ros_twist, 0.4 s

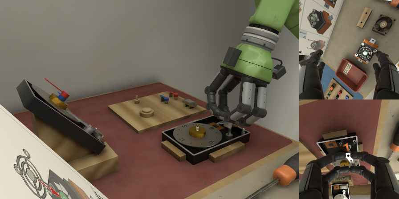R 451 -390 48, 32 -20 -93, 52 85 0, 9, tips 18 -14 131, 18 11 131, -18 8 129, -18 -6 129. L 611 -56 148, 39 -19 -90, -92 -10 -38, 126, tips 18 74 147, 18 -74 147, -18 -74 147, -18 74 147. Camera 887 -235 273, -74 -57 -37, -60 80 -3

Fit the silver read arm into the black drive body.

right_twist: {linear: {x: -0.002, y: -0.002, z: -0.006}, angular: {x: 0.19, y: 0.24, z: -0.28}}
right_gripper: {position: 0.000}
right_thumb: {thumb_x: 0.000, thumb_y: 0.000, thumb_z: 0.000}
right_index: {index_x: 0.000, index_y: 0.000, index_z: 0.000}
right_middle: {middle_x: 0.000, middle_y: 0.000, middle_z: 0.000}
right_ring: {ring_x: 0.000, ring_y: 0.000, ring_z: 0.000}
left_twist: {linear: {x: 0.000, y: 0.000, z: 0.000}, angular: {x: 0.00, y: 0.00, z: 0.00}}
left_gripper: {position: 0.126}
left_thumb: {thumb_x: 0.000, thumb_y: 0.000, thumb_z: 0.000}
left_index: {index_x: 0.000, index_y: 0.000, index_z: 0.000}
left_middle: {middle_x: 0.000, middle_y: 0.000, middle_z: 0.000}
left_ring: {ring_x: 0.000, ring_y: 0.000, ring_z: 0.000}
